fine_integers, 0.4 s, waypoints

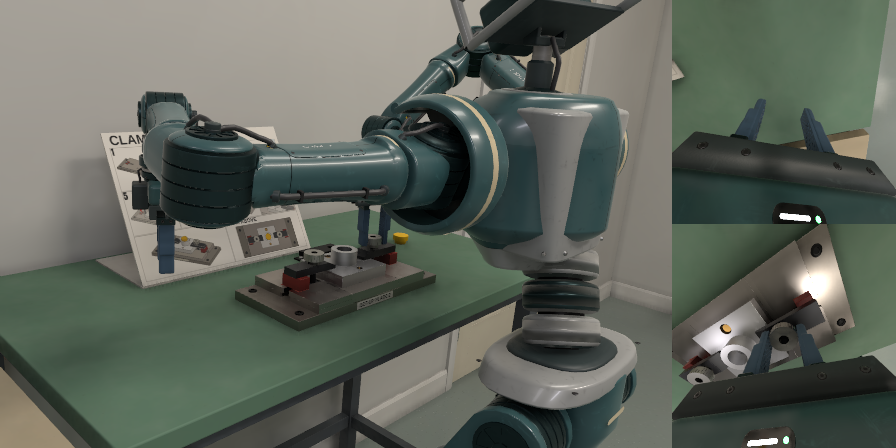R 340 -29 92, -1 0 -100, -30 -95 0, 35. L 360 420 131, 0 0 -100, -88 48 0, 50. Base. Camera -401 874 431, 66 -71 -26, -72 -69 7
34023,-2886,9163,-31034,4710,90,3474,35973,41976,13111,16064,-26983,-19,5024,0,0,0

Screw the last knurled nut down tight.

33945,-2938,9163,-26210,17439,77,2247,35969,41977,13110,16062,-26984,-17,5024,2,-2,0
